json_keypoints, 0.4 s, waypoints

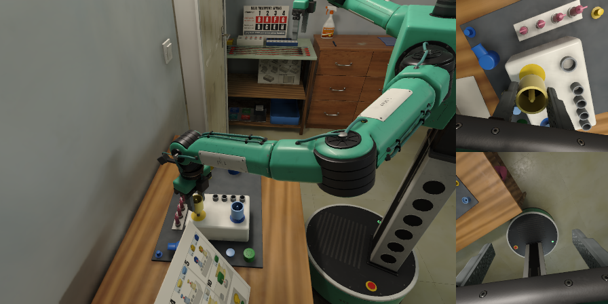R 495 -80 475, 0 0 -100, 0 -100 0, 110. L 554 624 148, 0 0 -100, -10 -100 0, 39. Base. Camera 197 1049 764, 39 -68 -62, -88 -48 -2
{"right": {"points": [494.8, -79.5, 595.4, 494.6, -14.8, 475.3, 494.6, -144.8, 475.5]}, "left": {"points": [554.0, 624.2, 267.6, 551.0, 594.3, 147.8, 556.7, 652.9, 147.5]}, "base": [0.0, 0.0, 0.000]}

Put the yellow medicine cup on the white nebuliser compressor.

{"right": {"points": [494.4, -79.6, 595.5, 494.3, -14.7, 475.4, 494.3, -144.7, 475.6]}, "left": {"points": [554.6, 622.9, 249.2, 551.9, 596.4, 129.3, 556.9, 648.1, 129.0]}, "base": [0.1, -0.1, 0.000]}
